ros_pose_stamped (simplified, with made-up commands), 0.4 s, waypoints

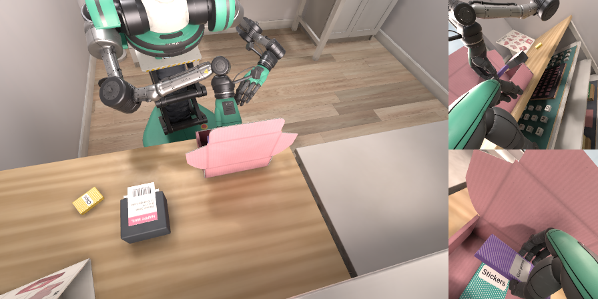R 601 55 861, 9 -2 -100, 98 -16 9, 40, tips 16 18 124, 21 73 125, 4 72 125, -12 71 121, -27 69 109. L 398 201 803, 22 -36 -91, -45 79 -42, 96, tips 15 10 124, 21 -104 124, 4 -105 125, -12 -105 122, -28 -102 104. Base. Camera 963 -161 1447, -47 25 -84, 39 92 5
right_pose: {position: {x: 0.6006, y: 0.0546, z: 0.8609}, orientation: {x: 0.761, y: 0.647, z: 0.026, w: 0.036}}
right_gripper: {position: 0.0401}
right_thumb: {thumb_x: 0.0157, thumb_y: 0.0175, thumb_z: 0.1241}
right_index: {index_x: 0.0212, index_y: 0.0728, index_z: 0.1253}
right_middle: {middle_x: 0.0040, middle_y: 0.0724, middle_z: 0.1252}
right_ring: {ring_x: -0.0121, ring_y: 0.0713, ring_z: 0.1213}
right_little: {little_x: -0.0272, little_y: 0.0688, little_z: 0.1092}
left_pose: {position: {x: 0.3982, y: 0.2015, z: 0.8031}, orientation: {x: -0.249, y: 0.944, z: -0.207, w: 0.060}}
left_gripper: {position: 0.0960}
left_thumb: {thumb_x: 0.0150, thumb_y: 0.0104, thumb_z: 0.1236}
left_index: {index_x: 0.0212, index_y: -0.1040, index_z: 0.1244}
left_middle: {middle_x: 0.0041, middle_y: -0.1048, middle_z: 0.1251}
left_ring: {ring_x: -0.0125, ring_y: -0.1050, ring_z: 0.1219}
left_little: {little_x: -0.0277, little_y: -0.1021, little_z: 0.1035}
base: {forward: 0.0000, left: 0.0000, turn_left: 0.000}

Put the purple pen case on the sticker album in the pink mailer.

right_pose: {position: {x: 0.6034, y: 0.0649, z: 0.8594}, orientation: {x: 0.761, y: 0.647, z: 0.030, w: 0.034}}
right_gripper: {position: 0.0251}
right_thumb: {thumb_x: 0.0160, thumb_y: 0.0357, thumb_z: 0.1205}
right_index: {index_x: 0.0210, index_y: 0.0641, index_z: 0.1235}
right_middle: {middle_x: 0.0042, middle_y: 0.0658, middle_z: 0.1234}
right_ring: {ring_x: -0.0119, ring_y: 0.0688, ring_z: 0.1207}
right_little: {little_x: -0.0273, little_y: 0.0692, little_z: 0.1092}
left_pose: {position: {x: 0.3979, y: 0.2012, z: 0.8030}, orientation: {x: -0.250, y: 0.944, z: -0.207, w: 0.060}}
left_thumb: {thumb_x: 0.0151, thumb_y: 0.0107, thumb_z: 0.1229}
left_index: {index_x: 0.0211, index_y: -0.1041, index_z: 0.1244}
left_middle: {middle_x: 0.0041, middle_y: -0.1050, middle_z: 0.1250}
left_little: {little_x: -0.0281, little_y: -0.1040, little_z: 0.1030}
base: {forward: 0.0002, left: 0.0001, turn_left: 0.000}
